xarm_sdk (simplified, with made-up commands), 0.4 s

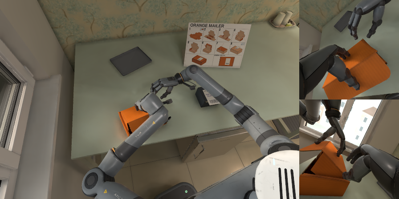R 631 -29 1136, -11 59 -80, 29 79 55, 39, tips 17 19 123, 26 74 125, 6 75 125, -15 75 121. L 548 76 1142, -19 0 -98, -98 -2 19, 93, tips 16 9 123, 28 -100 125, 6 -101 125, -17 -101 121. Base. Camera 155 260 1938, 49 -24 -84, -42 -91 2
right.set_servo_cartesian([631.0, -29.0, 1135.6, 145.5, -14.9, 170.1])
right.set_gripper_position(347)
right.move_thumb(16.7, 19.0, 123.3)
right.move_index(26.0, 74.4, 124.7)
right.move_middle(5.6, 75.0, 124.7)
right.move_ring(-15.1, 74.9, 121.0)
left.set_servo_cartesian([548.1, 76.4, 1142.2, 168.9, 0.2, -88.8])
left.set_gripper_position(822)
left.move_thumb(16.1, 8.8, 123.1)
left.move_index(28.5, -100.3, 124.6)
left.move_middle(5.6, -100.9, 124.5)
left.move_ring(-17.5, -101.2, 121.0)
base.move(0.0, 0.0, 0.0)

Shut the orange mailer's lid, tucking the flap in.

right.set_servo_cartesian([680.4, 14.5, 1093.8, 158.8, -5.1, 174.1])
right.set_gripper_position(346)
right.move_thumb(16.5, 19.5, 123.3)
right.move_index(26.0, 74.2, 124.9)
right.move_middle(5.6, 74.9, 124.6)
right.move_ring(-14.6, 74.5, 121.0)
left.set_servo_cartesian([549.3, 77.8, 1138.2, 172.7, 0.0, -88.8])
left.set_gripper_position(641)
left.move_thumb(17.0, -0.4, 125.1)
left.move_index(28.3, -94.9, 125.8)
left.move_middle(5.6, -97.9, 125.1)
left.move_ring(-17.3, -93.9, 121.0)
